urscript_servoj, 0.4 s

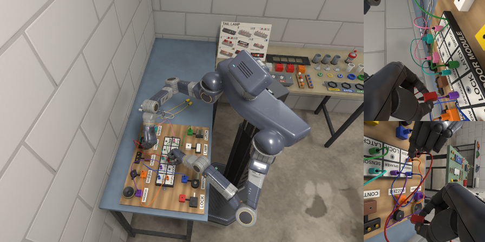R joints 64 67 -76 105 82 -69 -74, 505 -201 194, 58 -10 -81, -7 98 -18, 3, tips 15 33 124, 16 57 126, 7 45 63, -10 43 56, -22 42 51. L joints 38 46 -95 113 38 -42 -48, 417 -83 135, 70 -27 -66, 31 95 -6, 2, tips 15 -35 124, 16 -59 125, 6 -45 63, -10 -43 56, -22 -42 51. Torso joints 649. Base. Camera 649 486 1289, -30 -54 -79, -87 48 0
servoj([1.1142, 1.1780, -1.3209, 1.8298, 1.4275, -1.2041, -1.2957]) # right
rq_move(248) # right
set_thumb([0.015, 0.033, 0.124]) # right
set_index([0.016, 0.057, 0.126]) # right
set_middle([0.007, 0.045, 0.063]) # right
set_ring([-0.010, 0.043, 0.056]) # right
set_little([-0.022, 0.042, 0.051]) # right
servoj([0.6598, 0.8033, -1.6567, 1.9649, 0.6555, -0.7408, -0.8462]) # left
rq_move(250) # left
set_thumb([0.015, -0.035, 0.124]) # left
set_index([0.016, -0.059, 0.125]) # left
set_middle([0.006, -0.045, 0.063]) # left
set_ring([-0.010, -0.043, 0.056]) # left
set_little([-0.022, -0.042, 0.051]) # left
set_torso([0.649])
set_base([0.000, 0.000, 0.0000])

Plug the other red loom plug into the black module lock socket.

rq_move(255) # right
set_thumb([0.016, 0.046, 0.120]) # right
set_index([0.018, 0.043, 0.120]) # right
set_ring([-0.011, 0.043, 0.056]) # right
set_little([-0.021, 0.041, 0.051]) # right
servoj([0.7255, 0.7312, -1.7849, 1.8622, 0.6077, -0.6026, -0.9129]) # left
rq_move(255) # left
set_thumb([0.016, -0.048, 0.119]) # left
set_index([0.018, -0.045, 0.121]) # left
set_ring([-0.010, -0.043, 0.055]) # left
set_little([-0.021, -0.041, 0.051]) # left
set_base([0.000, 0.000, 0.0005])
